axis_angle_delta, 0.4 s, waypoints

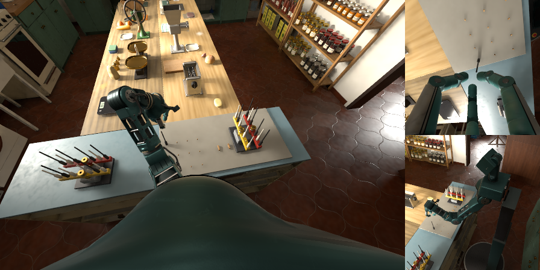R 527 136 234, 13 -4 -99, -70 71 -12, 20, tips 0 -18 152, 16 9 152, -16 9 153. Base. Camera 98 -6 774, 53 -5 -85, -10 -100 0

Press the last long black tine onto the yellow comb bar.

position: 0.5 2.0 -8.2; rotation: 0.27 0.90 -0.36 8.3; gripper: 2.0; thumb: 0.0 0.1 0.0; index: 0.0 0.0 0.0; middle: 0.1 0.0 0.0
base: 0.0 0.0 0.0
